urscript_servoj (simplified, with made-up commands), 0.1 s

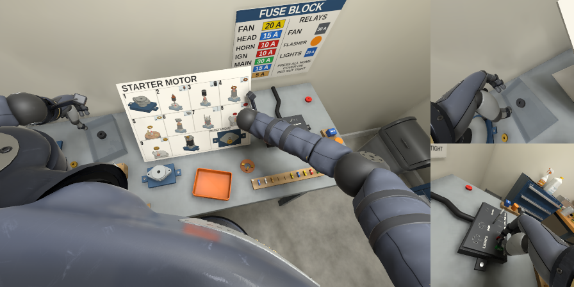R joints 55 -1 -96 61 22 -101 140, 548 -48 42, 19 -12 -97, 40 -90 19, 0, tips 15 48 121, 16 60 126, 7 45 63, -10 43 56, -22 41 51. L joints 70 115 -112 120 25 -37 88, 277 574 160, 0 0 -100, -75 -66 0, 44, tips 15 -17 124, 23 -77 125, 6 -76 125, -10 -40 66, -21 -39 60. Torso joints 858. Base. Head 23 63. Camera 106 25 709, 42 18 -89, 39 -92 0
right: servoj([0.9513, -0.0157, -1.6681, 1.0620, 0.3878, -1.7708, 2.4392])
right: rq_move(255)
right: set_thumb([0.015, 0.048, 0.121])
right: set_index([0.016, 0.060, 0.126])
right: set_middle([0.007, 0.045, 0.063])
right: set_ring([-0.010, 0.043, 0.056])
right: set_little([-0.022, 0.041, 0.051])
left: servoj([1.2228, 2.0118, -1.9583, 2.1007, 0.4291, -0.6396, 1.5352])
left: rq_move(138)
left: set_thumb([0.015, -0.017, 0.124])
left: set_index([0.023, -0.077, 0.125])
left: set_middle([0.006, -0.076, 0.125])
left: set_ring([-0.010, -0.040, 0.066])
left: set_little([-0.021, -0.039, 0.060])
set_torso([0.858])
set_base([0.000, 0.000, 0.0000])
set_head([0.3982, 1.0994])

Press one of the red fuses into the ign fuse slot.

right: servoj([0.9513, 0.0056, -1.6516, 1.0754, 0.4089, -1.7511, 2.4214])
right: set_thumb([0.015, 0.047, 0.121])
right: set_index([0.016, 0.059, 0.126])
right: set_ring([-0.010, 0.043, 0.055])
right: set_little([-0.021, 0.042, 0.051])
left: servoj([1.2213, 2.0110, -1.9533, 2.1031, 0.4335, -0.6443, 1.5325])
left: rq_move(137)
left: set_middle([0.006, -0.075, 0.125])
left: set_ring([-0.010, -0.040, 0.067])
set_base([0.000, 0.000, 0.0001])
set_head([0.3970, 1.0985])
